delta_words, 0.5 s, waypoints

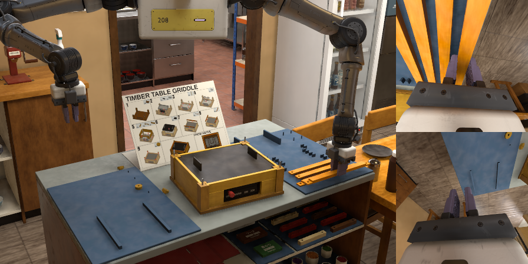R -387 515 1359, 0 100 0, 91 0 42, 15. L 514 799 1560, 0 100 1, 51 0 -86, 21. Base. Camera 846, 0 38 92, 100 0 0

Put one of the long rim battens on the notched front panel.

R right 0 L left 41 up 93 near 13 tipaway 0 close 21 B500500500
